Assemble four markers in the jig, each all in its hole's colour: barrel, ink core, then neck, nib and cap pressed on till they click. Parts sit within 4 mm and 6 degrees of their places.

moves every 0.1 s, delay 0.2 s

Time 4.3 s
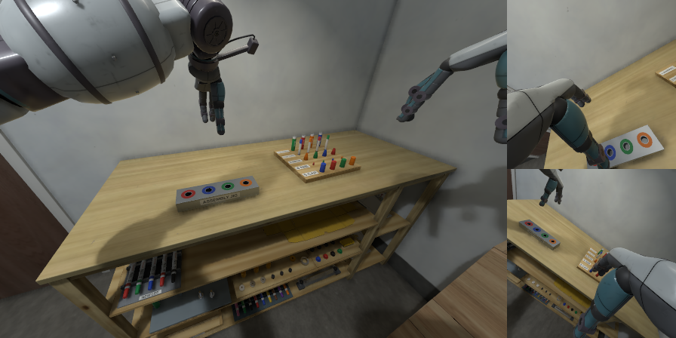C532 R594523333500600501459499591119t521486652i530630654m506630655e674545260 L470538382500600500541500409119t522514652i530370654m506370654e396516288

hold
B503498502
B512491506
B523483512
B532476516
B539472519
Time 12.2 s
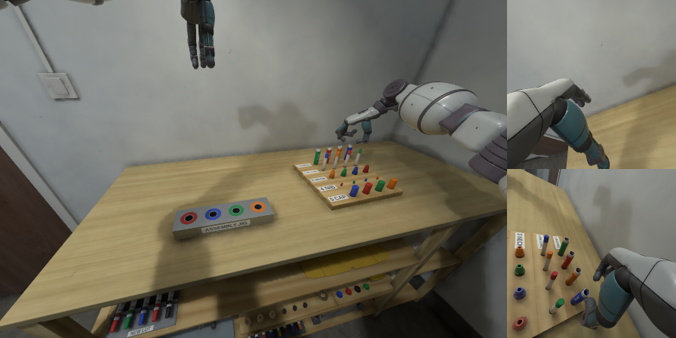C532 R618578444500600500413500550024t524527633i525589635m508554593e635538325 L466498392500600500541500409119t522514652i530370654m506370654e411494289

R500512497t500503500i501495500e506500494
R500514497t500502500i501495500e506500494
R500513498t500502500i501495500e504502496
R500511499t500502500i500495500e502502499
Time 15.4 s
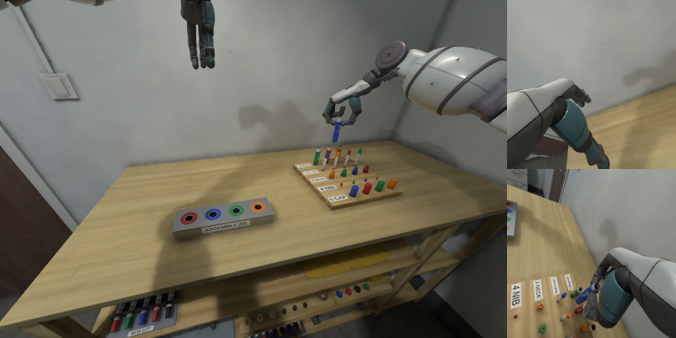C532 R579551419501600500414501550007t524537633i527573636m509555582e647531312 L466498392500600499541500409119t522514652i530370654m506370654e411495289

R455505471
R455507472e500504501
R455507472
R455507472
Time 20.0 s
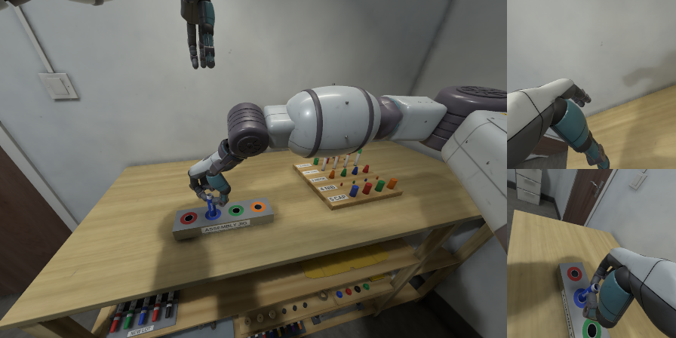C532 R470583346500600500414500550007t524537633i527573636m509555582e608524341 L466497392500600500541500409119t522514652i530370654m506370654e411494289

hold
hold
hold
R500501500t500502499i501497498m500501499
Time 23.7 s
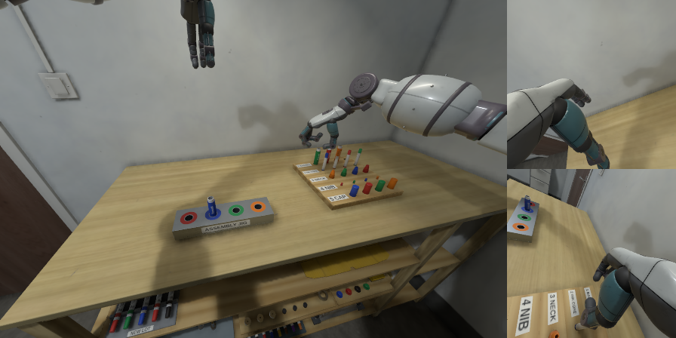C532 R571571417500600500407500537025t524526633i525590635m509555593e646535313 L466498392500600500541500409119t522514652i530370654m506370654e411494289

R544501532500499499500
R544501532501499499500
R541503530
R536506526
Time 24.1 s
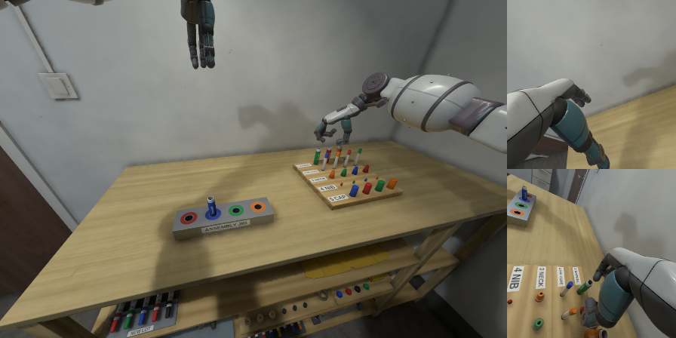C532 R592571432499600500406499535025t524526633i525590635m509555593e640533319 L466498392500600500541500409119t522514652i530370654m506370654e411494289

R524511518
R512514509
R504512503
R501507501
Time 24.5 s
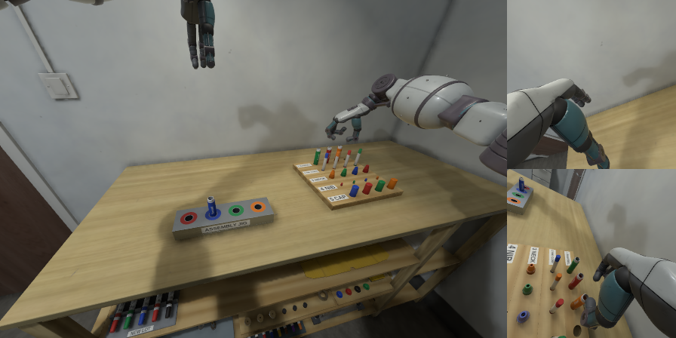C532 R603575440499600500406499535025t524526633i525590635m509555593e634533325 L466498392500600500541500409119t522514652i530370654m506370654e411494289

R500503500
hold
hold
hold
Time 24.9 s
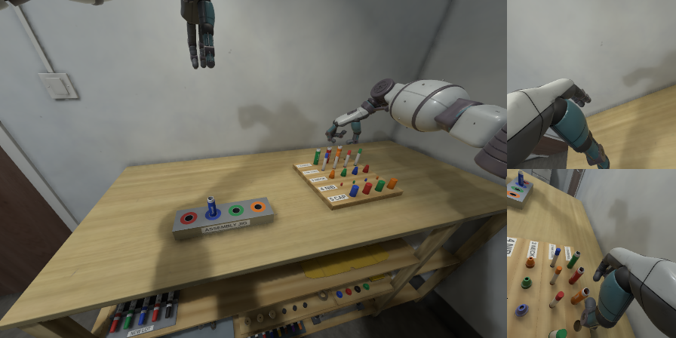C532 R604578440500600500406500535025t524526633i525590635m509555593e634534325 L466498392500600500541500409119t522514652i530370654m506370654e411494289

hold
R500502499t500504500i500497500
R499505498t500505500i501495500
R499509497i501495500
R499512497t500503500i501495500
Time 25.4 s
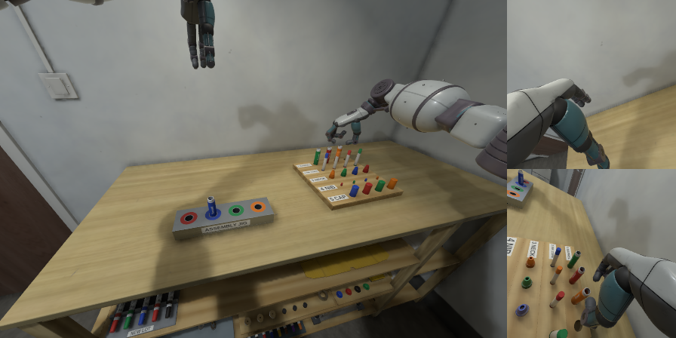C532 R604579440500600500406500535020t524530633i525586635m509555593e635534324 L466498392500600500541500409119t522514652i530370654m506370654e411494289

R500514498i500495500
R500513498t500502500i500495500
R500510499t500503500i501495500e502507498
R500507500t500503500i501495500
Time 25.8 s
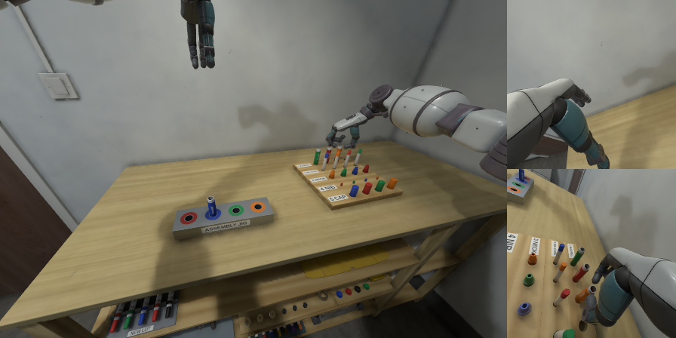C532 R604584439500600500406500535014t524533633i526580635m509555593e637536323 L466498392500600500541500409119t522514652i530370654m506370654e411494289

R500504500t500504500i501495500
R500502500i500495500
Rt500501500i500498500
Rt500500499i500499499m500500499
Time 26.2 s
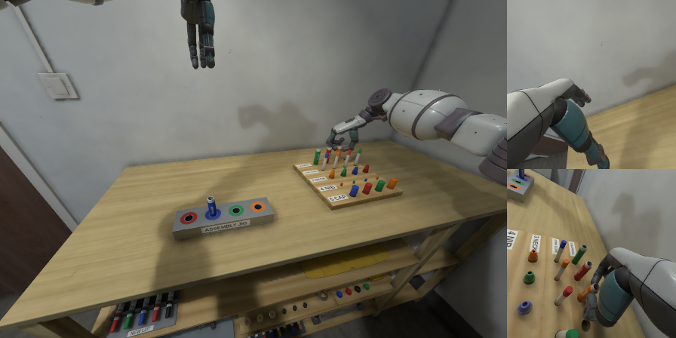C532 R604586439500600500406500535008t524536634i527574636m509555593e637538323 L466498392500600500541500409119t522514652i530370654m506370654e411494289

Rt500502498i500498498m500499496
hold
Rt500504499i500497499m500500496
Rm500500496
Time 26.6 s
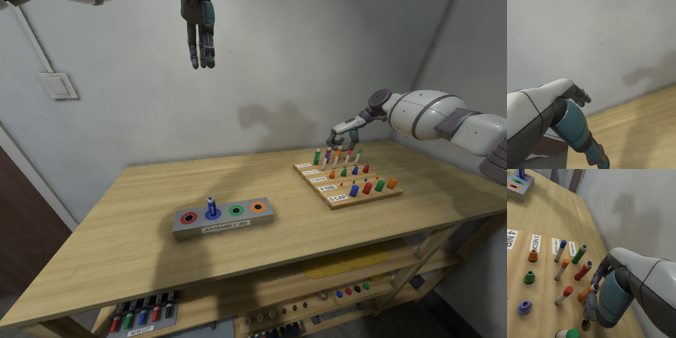C532 R604586439500600500406500535007t524537632i527574635m509554589e637538323 L466498392500600500541500409119t522514652i530370654m506370654e411494289

Rm500500496
Rm500500496
R500499500i501496499m500500496
R500494500
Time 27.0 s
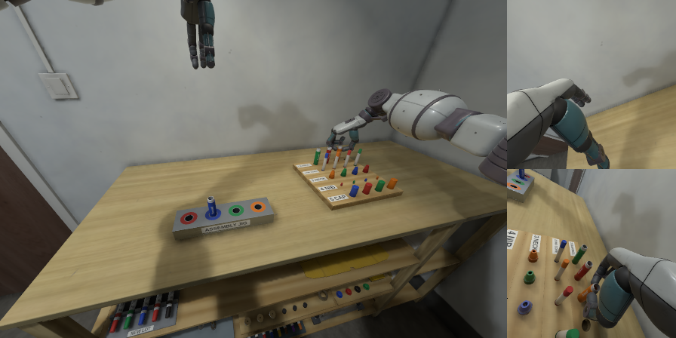C532 R604586439500600500406500535007t524537633i527574635m509554585e637538323 L466498392500600500541500409119t522514652i530370654m506370654e411494289

R500487500m500501497
R499475499
R497464498
R491456494
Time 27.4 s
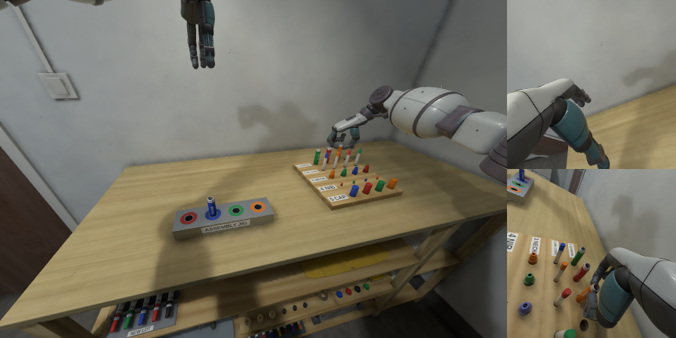C532 R603578438500600500406500535007t524537633i527574635m509555581e637536323 L466498392500600500541500409119t522514652i530370654m506370654e411494289

R485454489
R478457482500501500500
R471463477499502500500
R465473473499502500500e513500487
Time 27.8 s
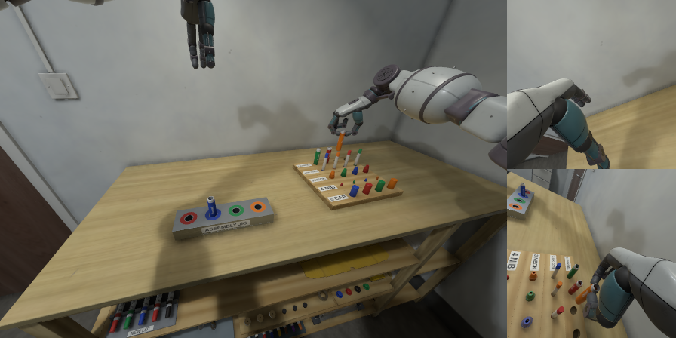C532 R598562434500600500406500535007t524537633i527574635m509555581e639530321 L466498392500600499541500409119t522514652i530370654m506370654e411494289

R461481470500502501500
R460490468500502501500
R459494467499502501500
R458499466499502501500
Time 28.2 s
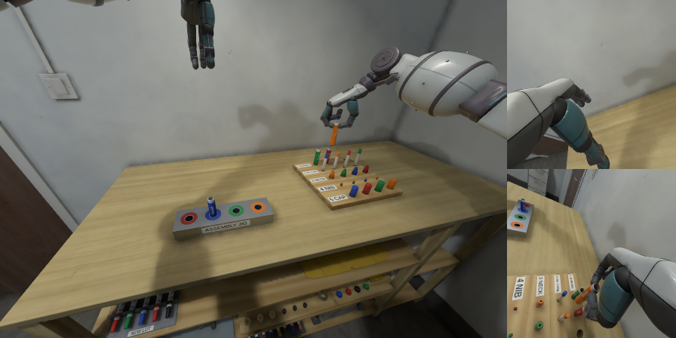C532 R581553421501600501408500539007t524537633i527574635m509555581e645530314 L466498392500600499541500409119t522514652i530370654m506370654e411495289

R458502467499502501500
R458505467499502501500
R458507467500503501500e506506494
R459508467500503501500
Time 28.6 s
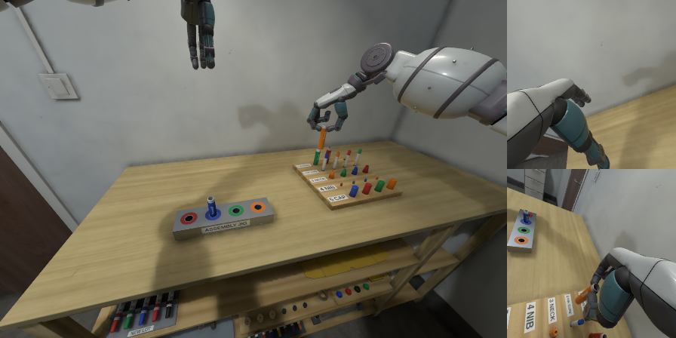C532 R563553407501600500409501542007t524537633i527574635m509555581e648531310 L466498392500600499541500409119t522514652i530370654m506370654e411495289

R459509467499502501500
R458509467499502501500
R458510467500502500500
R459509467500502500500
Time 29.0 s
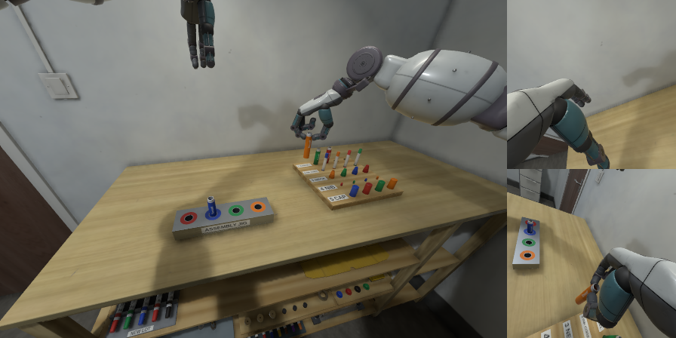C532 R545556393500600500411500546007t524537633i527574635m509555581e649531309 L466498392500600500541500409119t522514652i530370654m506370654e411494289

R459509467500502501500e494500507
R459509467499502501500e492499509
R459509467e489497512
R459508468500501501500
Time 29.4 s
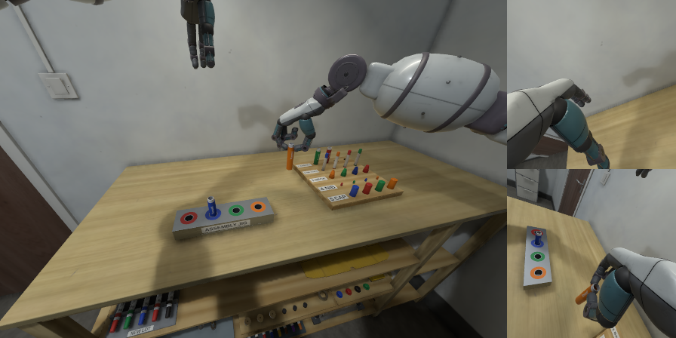C532 R527560378501600500413501549007t524537633i527574635m509555581e647530312 L466498392500600499542500409119t522514652i530370654m506370654e411494289

R460509468
R462510469
R466513473500501500500e484495515
R477515482e490502511
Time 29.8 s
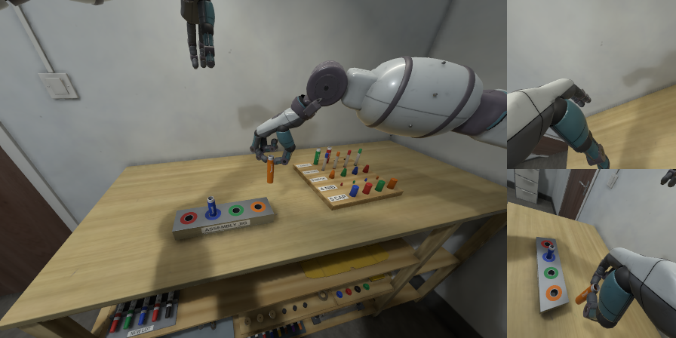C532 R510564365500600500413500550007t524537633i527574635m509555581e641527318 L466498392500600500542500409119t522514652i530370654m506370654e411494289

R489516491e496504505
R497512497
R500507499
R500503500
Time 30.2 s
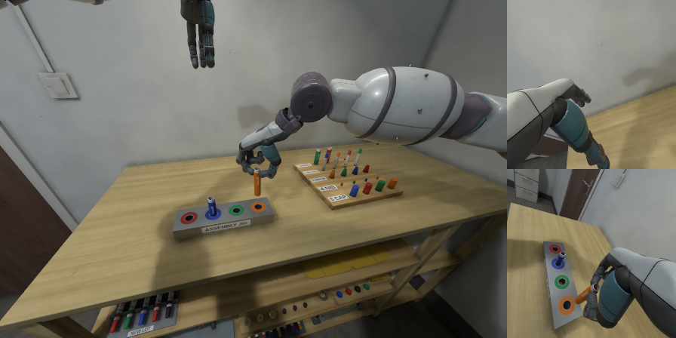C532 R503571359501600500414500550007t524537633i527574635m509555581e637527321 L466498392500600500541500409119t522514652i530370654m506370654e411494289

hold
hold
Rt502503499
hold
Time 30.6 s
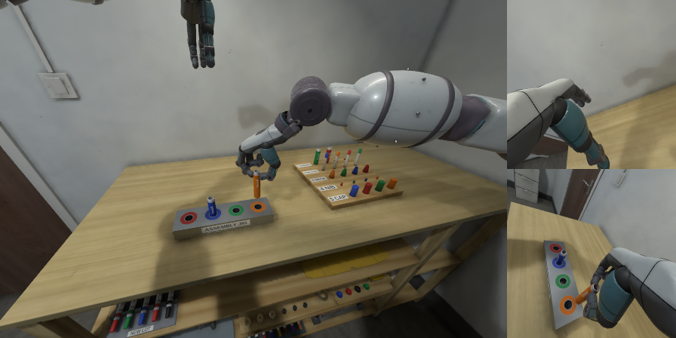C532 R503571359500600500414500550007t524537633i527574635m509555581e637528321 L466498392500600500541500409119t522514652i530370654m506370654e411494289

hold
hold
R501502496
R501505492
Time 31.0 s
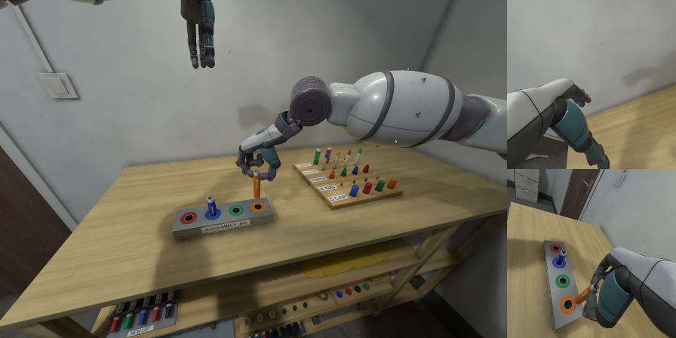C532 R503571359500600500414500550007t525537633i527574635m509555581e637528321 L466498392500600500541500409119t522514652i530370654m506370654e411494289

R502507489
R502509489
R501509491
R500509494
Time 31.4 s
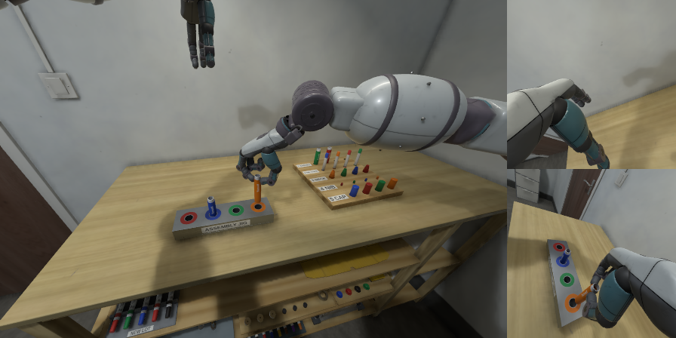C532 R504574355500600500414500550007t525537633i527574635m509555581e639529320 L466498392500600500541500409119t522514652i530370654m506370654e411494289

R500508498
R500507500
R500509500
R501511500
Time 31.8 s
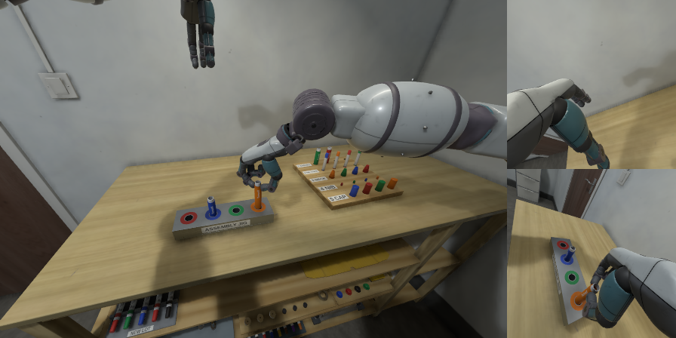C532 R504578354500600500414500550007t525537633i527574635m509555581e639529320 L466498392500600500541500409119t522514652i530370654m506370654e411494289

R501512500
R500512500
R500510500
R501508500
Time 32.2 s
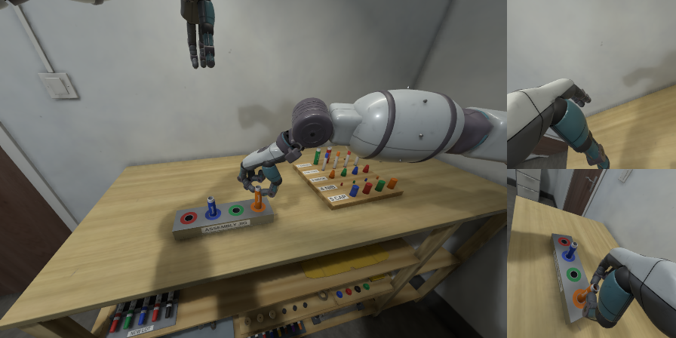C532 R504583354500600500414500550007t525537633i527574635m509555581e640531320 L466498392500600500541500409119t522514652i530370654m506370654e411494289

hold
R500502500
hold
hold
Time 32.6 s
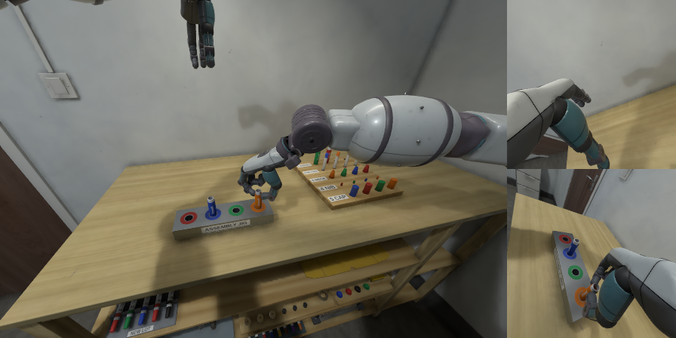C532 R504585354500600500414500550007t525537633i527574635m509555581e640531319 L466498392500600500541500409119t522514652i530370654m506370654e411494289

R500501500t500502500i500497499
Rt500501500i500499500
R500501500t500499500i500501500
hold
Rt500499500i500501500
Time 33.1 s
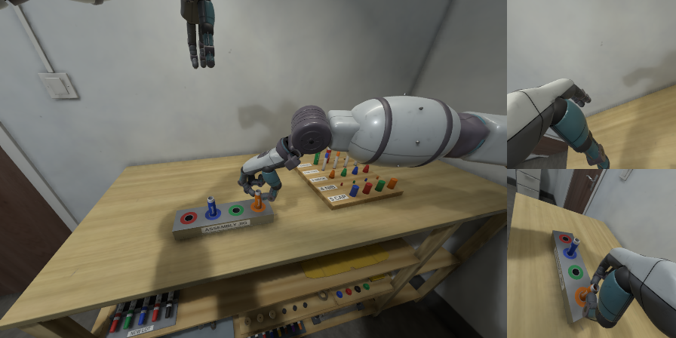C532 R504585354500600500414500550009t525535633i527575636m509555581e640531320 L466498392500600500541500409119t522514652i530370654m506370654e411494289

R500499500t500499500i500501500
R500494500t500496500i500503500e501501500
R500487500t500494500i499509500m500499504
R502476501t499492501i498511500m500500507
R505468505t499492500i498511499m500499509
R515472515500499500500t499496500m500500507
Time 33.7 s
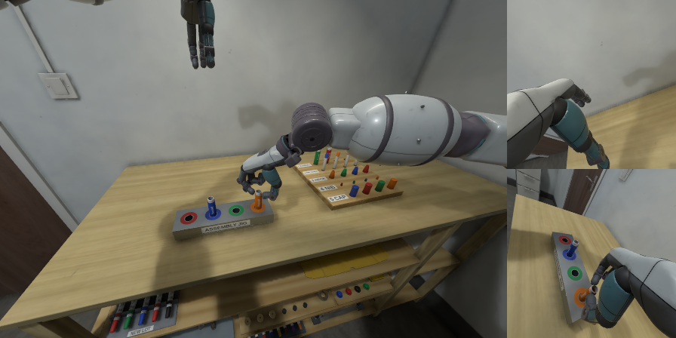C532 R504582354500600500414500550017t525530633i526581636m509554583e640530319 L466498392500600500541500409119t522514652i530370654m506370654e411494289

R526481526t500500499m500500505e513505488
R534490534499499500500
R539498537499498500500
R539500538500498500500t500501500
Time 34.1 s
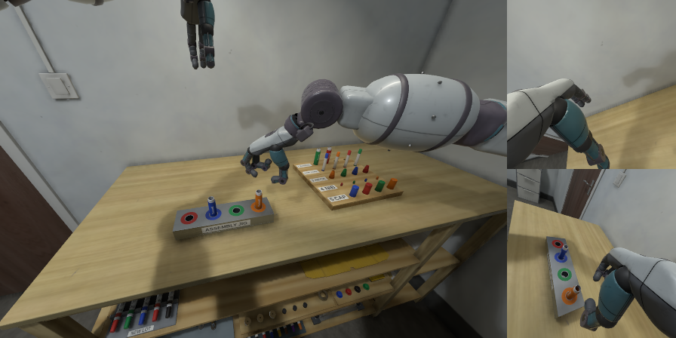C532 R512571362500600500413500549026t524525633i525590635m509554592e645531315 L466498392500600500542500409119t522514652i530370654m506370654e411494289

R539500539501498500500
R540500539501497500500
R540501539500497500500e506506494
R540501539500497499500e503505497
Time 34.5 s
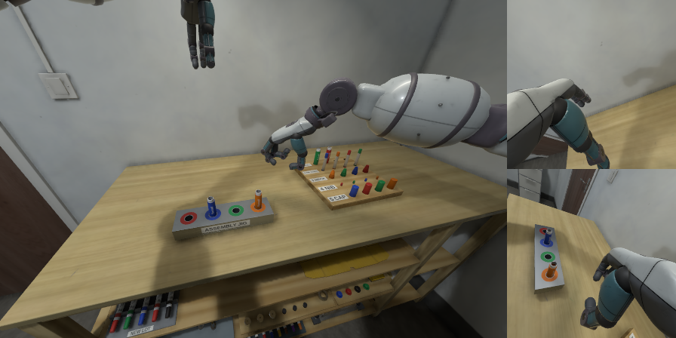C532 R529571378500600500411500546025t524526633i525590635m509554592e650533309 L466498392500600500541500409119t522514652i530370654m506370654e411494289

R540501538500497499500e501503499
R539500538500497500500e499502502
R539500538500497500500
R539501539501497499500
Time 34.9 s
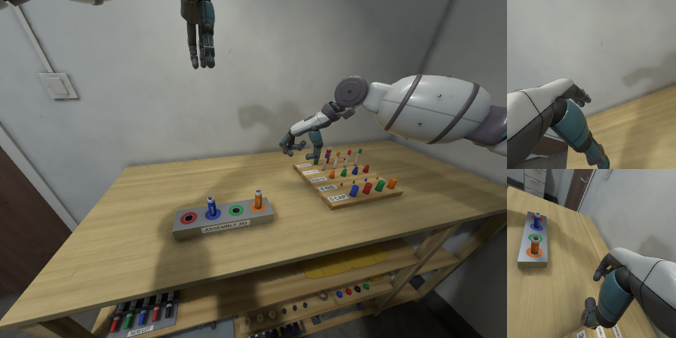C532 R547571395499600499409500542025t524527633i525590635m509554592e650535308 L466498392500600500541500409119t522514652i530370654m506370654e411494289

R540501539501498499500
R539500539500498499500
R539500538500498499500
R539501538501498499500e487499516
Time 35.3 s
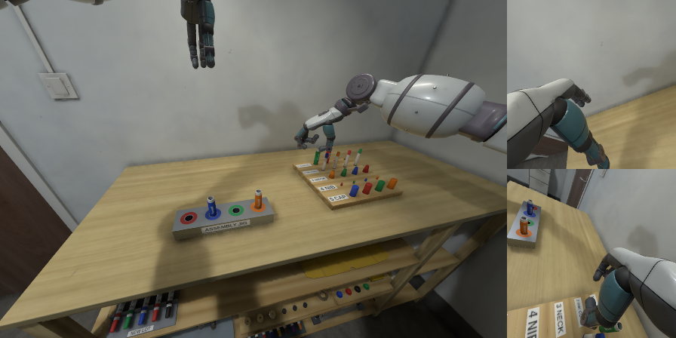C532 R564571412499600500407499538025t524527633i525590635m509554592e647534312 L466498392500600500541500409119t522514652i530370654m506370654e411494289

R539502538501498499500e484500517
R537504537e482499518
R533505533
R523510522
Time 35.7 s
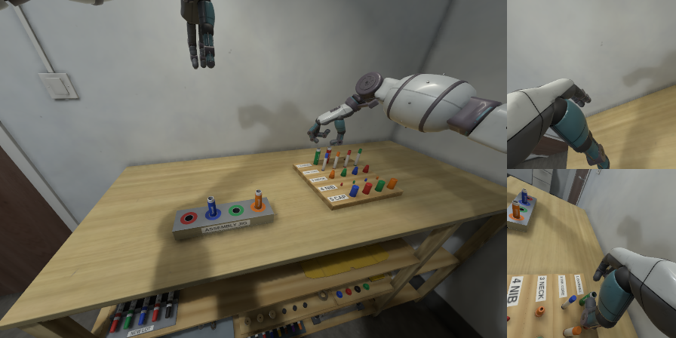C532 R583572430499600500406499534025t524527633i525590635m509554592e641533319 L466498392500600500541500409119t522514652i530370654m506370654e411494289

R512514512
R504512505
R501507501
hold
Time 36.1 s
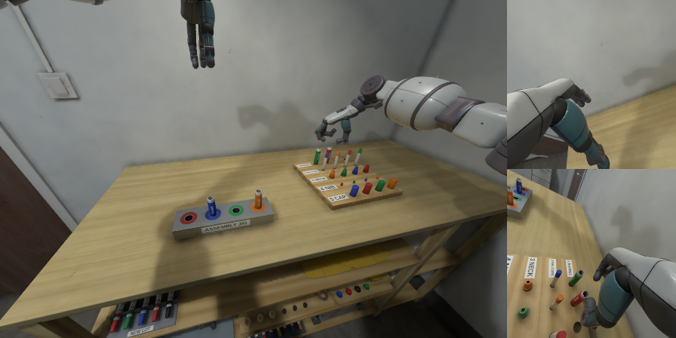C532 R590576437500600500406500535025t524527633i525590635m509554592e637534323 L466498392500600500541500409119t522514652i530370654m506370654e411494289

hold
hold
R500501500
hold
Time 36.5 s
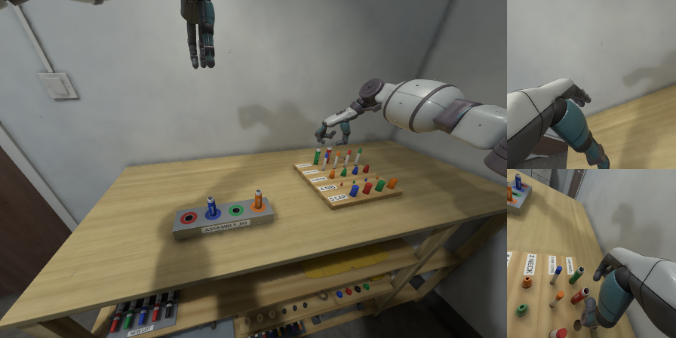C532 R590577436500600500406500535025t524527633i525590635m509554592e637534323 L466498392500600500541500409119t522514652i530370654m506370654e411494289

hold
hold
R499502499t500503500i500497500
R499505498t500505500i501496500
R499510497i501496500
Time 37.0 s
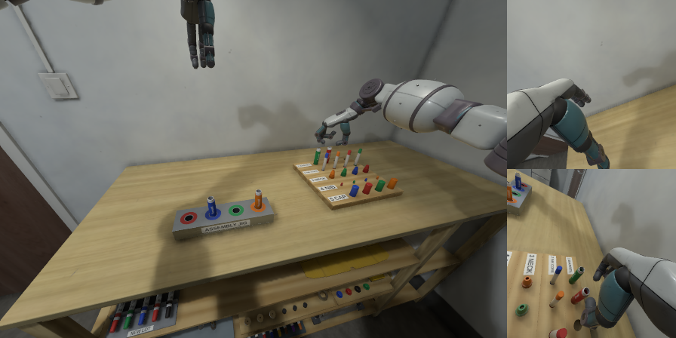C532 R590577436500600500406500535024t524527633i525589635m509554592e637534322 L466498392500600500541500409119t522514652i530370654m506370654e411494289

R499513497t500503500i501496500
R499514498i500496501
R499513499t500502500i500496501
R500511499t500502500i500495500
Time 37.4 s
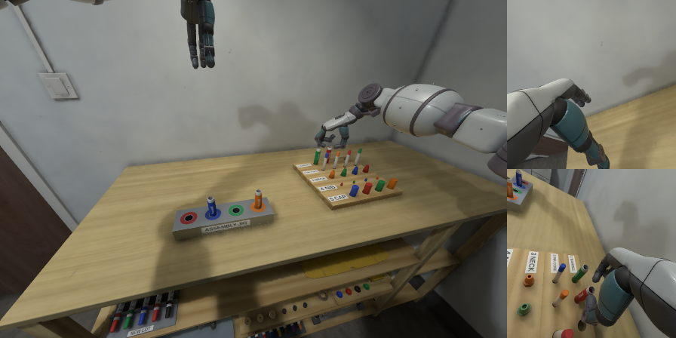C532 R590583435500600500406500535017t524532633i526584635m509554592e638535321 L466498392500600500541500409119t522514652i530370654m506370654e411494289

R500508499t500503500i501495500
R500504500t500503500i501495500
R500502500t500503500i501495500
Rt499503500i500495500
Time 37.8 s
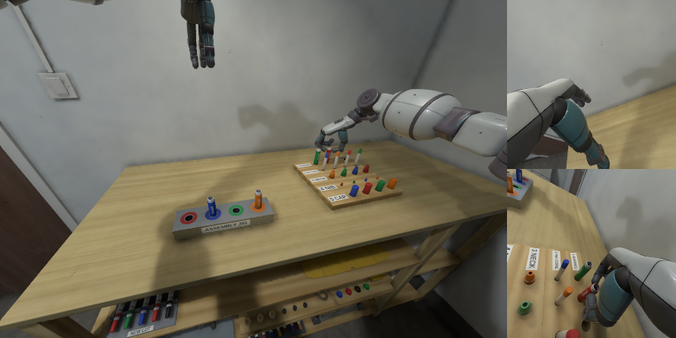C532 R590586435500600500406500535010t524536633i527577635m509554592e639536321 L466498392500600500541500409119t522514652i530370654m506370654e411494289

Rt499503500i500495500
Rt500500499i500499499
Rt501502498i501498498m500500496
hold
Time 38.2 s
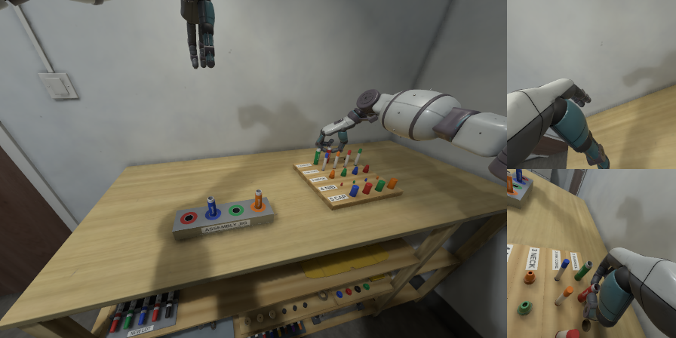C532 R590586435500600500406500535008t524536633i527575635m509554592e639536321 L466498392500600500541500409119t522514652i530370654m506370654e411494289

Rt501504499i501496499m500500496
Ri500496499m500500496
Rm500500496
R500499500m500500496
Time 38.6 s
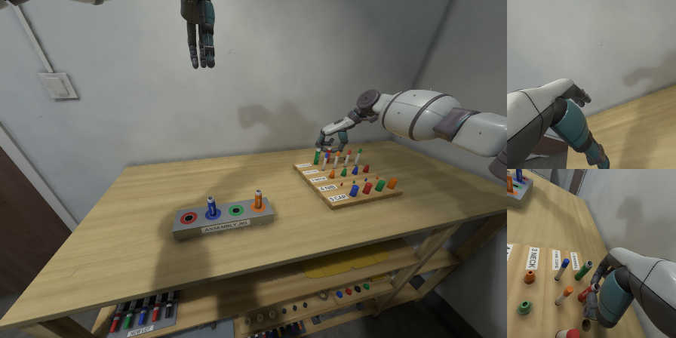C532 R590586435500600500406500535007t524537633i527574635m509555586e639536321 L466498392500600500541500409119t522514652i530370654m506370654e411494289

R500494500m500500496
R500487500
R499475500
R497464498
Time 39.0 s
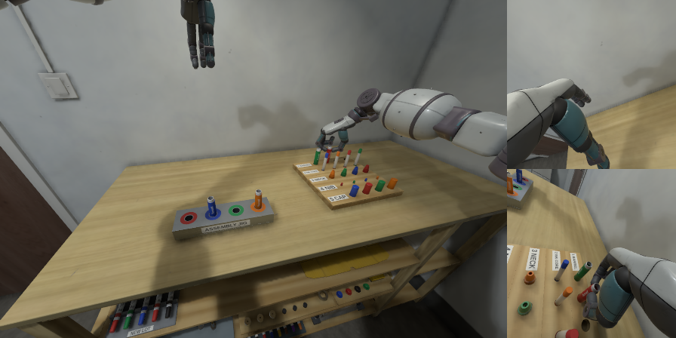C532 R590584435500600500406500535007t524537633i527574635m509555582e639536321 L466498392500600500541500409119t522514652i530370654m506370654e411494289

R491456494
R484453491e499491500
R476456486500501500500
R469463481
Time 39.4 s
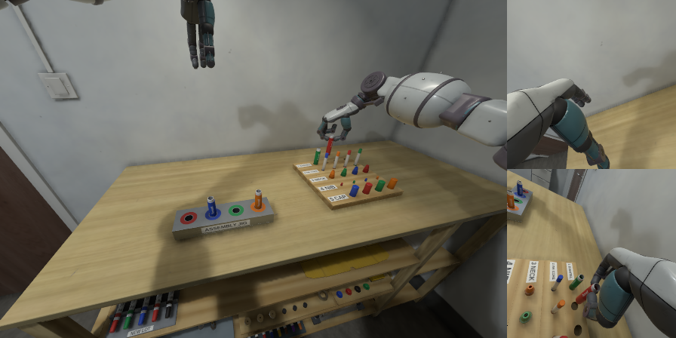C532 R585564432500600500406500535007t524537633i527574635m509555582e638531321 L466498392500600500541500409119t522514652i530370654m506370654e411494289

R463471476
R459479474499501500500
R457487473499502500500
R456491472500502501500
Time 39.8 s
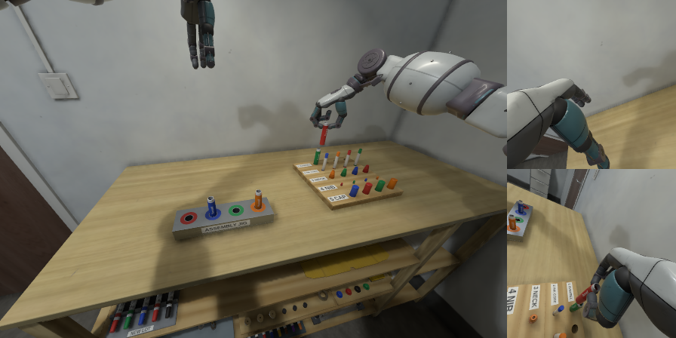C532 R571553423501600500407501536007t524537633i527574635m509555582e640528319 L466498392500600499541500409119t522514652i530370654m506370654e411494289

R456496471e504501496
R456500471500502501500e501503500
R455503471
R455504471499502501500
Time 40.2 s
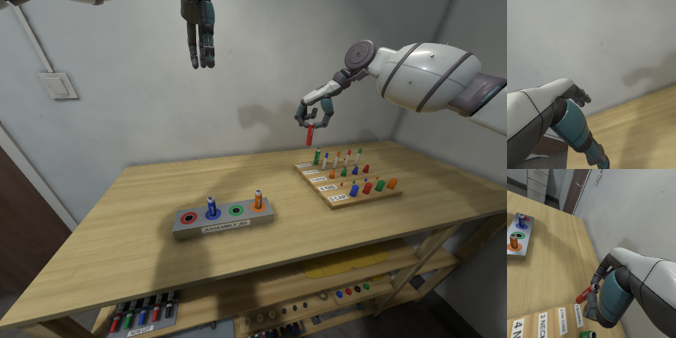C532 R549551409501600501408500540007t524537633i527574635m509555582e641528317 L466498392500600500541500409119t522514652i530370654m506370654e411494289

R455506471499502501500
R455506472500502501500
R456507472500502500500e492497507
R456507471500502500500e490498509
